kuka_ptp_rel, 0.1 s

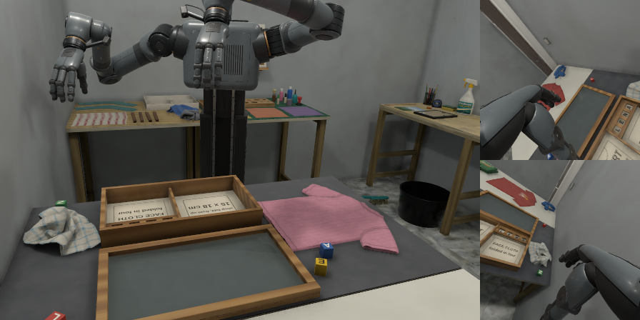R joints -23 57 38 141 65 -86 21, 408 -416 322, 0 0 -100, 100 0 0, 96, tips 17 -13 122, 29 106 123, 6 107 125, -18 107 121. L joints 94 49 -65 87 -110 83 -122, 606 12 412, 0 0 -100, -100 0 0, 96, tips 17 13 122, 29 -106 123, 6 -107 125, -18 -107 121. Torso joints 727. Base. Camera 1486 131 541, -93 -3 -36, -5 100 4

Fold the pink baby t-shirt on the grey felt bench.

R: PTP_REL {A1 0.46, A2 0.59, A3 -0.78, A4 -0.40, A5 -0.21, A6 0.19, A7 0.40}
L: PTP_REL {A1 -0.21, A2 -0.18, A3 -0.08, A4 -0.71, A5 0.01, A6 -0.34, A7 -0.51}
SET_base({forward 6.4, left 0.0, turn_left 0.72})
